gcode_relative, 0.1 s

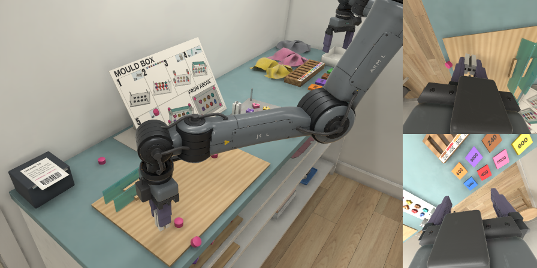R 619 -168 197, 0 0 -100, 0 -100 0, 94. L 116 738 79, 0 1 -100, 98 20 0, 26. Base. Camera -388 844 655, 76 -31 -57, -37 -93 1

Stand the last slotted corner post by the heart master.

T2 G91 G1 X18.9 Y-18.8 Z13.0 A-0.1 B0.1 C0.9 S0.5
